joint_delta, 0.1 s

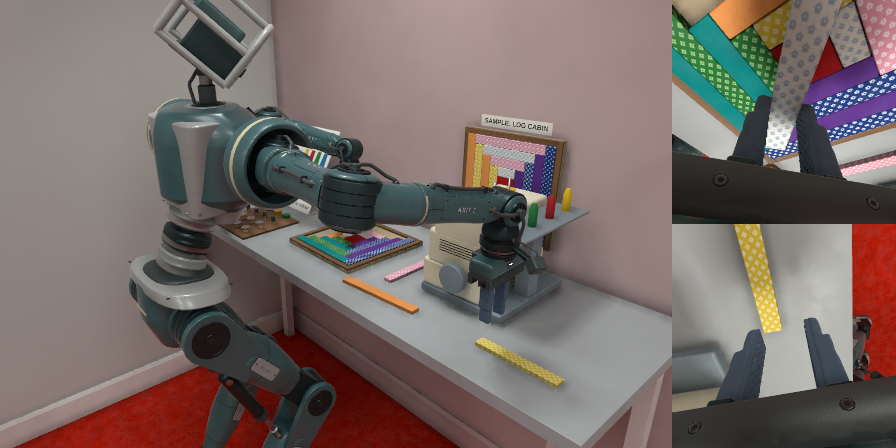R joints 75 106 -87 97 94 -78 -102, 272 -595 100, 1 1 -100, -100 -4 -1, 34. L joints 86 16 -98 92 -82 74 118, 404 -23 77, -17 -17 -97, 70 -71 0, 23. Torso joints 318. Base. Camera -467 -1073 610, 57 73 -36, 78 -63 -3

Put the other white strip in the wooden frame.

R490454485388511525452500 L502494493443496468608477 T502 B500500500
